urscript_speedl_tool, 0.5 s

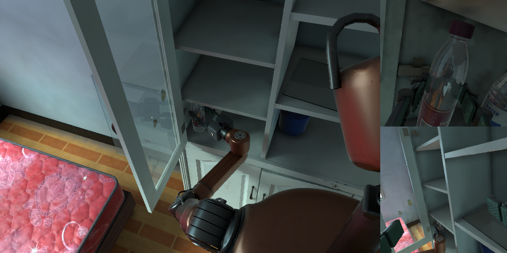R 431 649 502, -59 7 81, 80 -11 59, 138. L -48 1127 994, -61 14 78, 78 0 62, 54. Camera 2228, -6 78 63, 100 8 0

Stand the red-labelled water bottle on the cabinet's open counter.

speedl(in_tool([0.000, 0.000, 0.000, 0.00, 0.00, 0.00]), a=5) # right
rq_move(0) # right
speedl(in_tool([0.000, 0.001, 0.001, 0.00, 0.00, 0.00]), a=5) # left
rq_move(160) # left
